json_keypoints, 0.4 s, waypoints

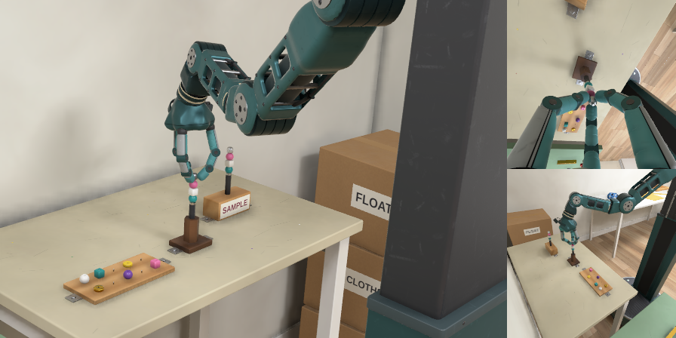R 582 -201 158, -18 3 -98, -98 12 18, 13, tips 0 -13 153, 13 8 153, -13 8 153. Base. Camera -578 921 740, 63 -71 -33, -73 -68 7
{"arm": {"points": [603.1, -204.4, 276.2, 597.5, -203.2, 155.2, 565.7, -199.4, 161.1], "thumb": [0.0, -13.3, 152.5], "index": [13.4, 7.7, 152.6], "middle": [-13.1, 7.5, 152.6]}, "base": [0.0, 0.0, 0.000]}

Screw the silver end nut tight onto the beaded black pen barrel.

{"arm": {"points": [598.9, -189.7, 276.6, 596.3, -191.1, 155.1, 564.4, -211.3, 162.0], "thumb": [0.0, -16.6, 152.5], "index": [15.8, 8.9, 152.5], "middle": [-15.4, 8.7, 152.5]}, "base": [-0.1, 0.0, 0.000]}
